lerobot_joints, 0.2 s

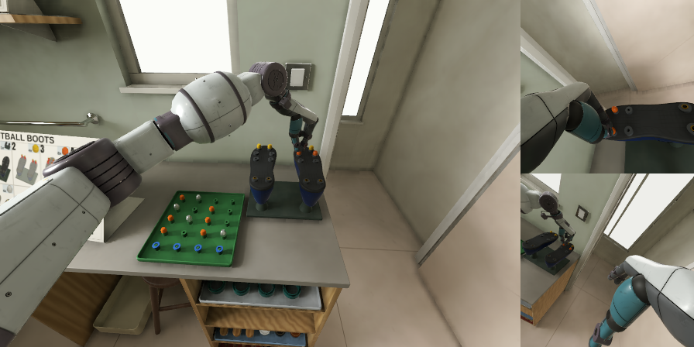R joints 105 82 -17 124 -84 109 -142, 466 -433 470, 0 0 -100, 100 0 0, 119, tips 21 -14 152, 30 130 154, 6 130 155. L joints 111 19 -66 76 81 -69 -9, 862 -98 185, 1 -2 -100, -48 88 -2, 0, tips 20 -50 153, 25 -64 155, 9 -55 82. Torso joints 369. Base. Head 3 36. Camera 240 5 515, 81 4 -59, 5 -100 0
{"right_j1.pos": 105.2, "right_j2.pos": 82.3, "right_j3.pos": -17.3, "right_j4.pos": 124.0, "right_j5.pos": -84.4, "right_j6.pos": 109.4, "right_j7.pos": -141.7, "right_grip.pos": 100, "right_thumb_x.pos": 21.3, "right_thumb_y.pos": -13.6, "right_thumb_z.pos": 151.9, "right_index_x.pos": 29.9, "right_index_y.pos": 129.6, "right_index_z.pos": 153.6, "right_middle_x.pos": 5.7, "right_middle_y.pos": 130.3, "right_middle_z.pos": 154.5, "left_j1.pos": 111.4, "left_j2.pos": 18.9, "left_j3.pos": -66.0, "left_j4.pos": 76.3, "left_j5.pos": 80.6, "left_j6.pos": -69.5, "left_j7.pos": -8.7, "left_grip.pos": 0, "left_thumb_x.pos": 20.0, "left_thumb_y.pos": -50.2, "left_thumb_z.pos": 153.4, "left_index_x.pos": 25.0, "left_index_y.pos": -64.4, "left_index_z.pos": 155.0, "left_middle_x.pos": 8.9, "left_middle_y.pos": -54.8, "left_middle_z.pos": 81.7, "t1.pos": 368.7, "forward.pos": 0.0, "left.pos": 0.0, "turn_left.pos": 0.0, "pan.pos": 3.0, "tilt.pos": 36.0}

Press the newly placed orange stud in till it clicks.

{"right_j1.pos": 105.3, "right_j2.pos": 82.0, "right_j3.pos": -17.4, "right_j4.pos": 123.8, "right_j5.pos": -84.6, "right_j6.pos": 109.5, "right_j7.pos": -141.7, "right_grip.pos": 100, "right_thumb_x.pos": 21.2, "right_thumb_y.pos": -13.5, "right_thumb_z.pos": 151.9, "right_index_x.pos": 30.0, "right_index_y.pos": 129.5, "right_index_z.pos": 153.6, "right_middle_x.pos": 5.7, "right_middle_y.pos": 130.2, "right_middle_z.pos": 154.5, "left_j1.pos": 111.5, "left_j2.pos": 18.8, "left_j3.pos": -66.0, "left_j4.pos": 75.9, "left_j5.pos": 80.6, "left_j6.pos": -69.9, "left_j7.pos": -8.9, "left_grip.pos": 0, "left_thumb_x.pos": 22.0, "left_thumb_y.pos": -46.8, "left_thumb_z.pos": 152.9, "left_index_x.pos": 24.5, "left_index_y.pos": -69.3, "left_index_z.pos": 154.5, "left_middle_x.pos": 8.9, "left_middle_y.pos": -54.7, "left_middle_z.pos": 87.3, "t1.pos": 368.2, "forward.pos": 0.0, "left.pos": 0.1, "turn_left.pos": 0.0, "pan.pos": 3.0, "tilt.pos": 36.0}
